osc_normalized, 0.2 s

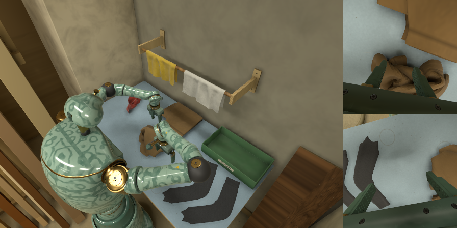R 344 -183 212, 1 0 -100, 1 100 0, 110. L 549 131 109, 0 1 -100, 11 -99 0, 55. Base. Camera -65 -679 1158, 49 52 -70, 71 -70 -2

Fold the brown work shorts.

[0.000, 0.000, 0.000, 0.000, 0.000, 0.000, -1.00, 0.001, -0.023, -0.121, 0.000, 0.003, 0.166, 0.06, 0.000, 0.000, 0.000]
